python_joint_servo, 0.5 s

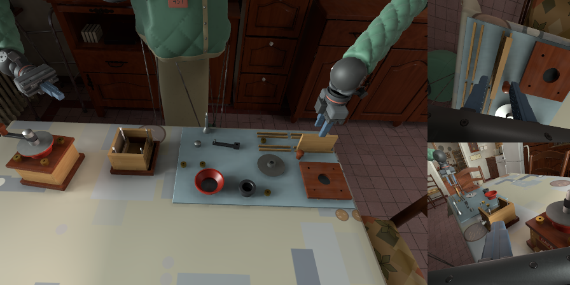R joints 81 131 -119 139 -5 33 59, 323 -470 184, 70 68 -22, 70 -72 0, 0. L joints 107 65 -123 125 86 -71 -46, 600 336 123, 0 0 -100, 97 -24 0, 36. Torso joints 649. Base. Camera 1078 -175 716, -63 19 -75, 26 97 3
right.servo_j([1.416, 2.288, -2.074, 2.426, -0.086, 0.575, 1.030])
right.gripper.move(0.000)
left.servo_j([1.866, 1.140, -2.148, 2.184, 1.497, -1.246, -0.795])
left.gripper.move(0.036)
torso.move(0.649)
base.move(0.000, 0.000, 0.000)

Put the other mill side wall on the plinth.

right.servo_j([1.417, 2.286, -2.077, 2.425, -0.086, 0.574, 1.029])
left.servo_j([1.839, 1.162, -2.116, 2.176, 1.483, -1.268, -0.847])
torso.move(0.650)
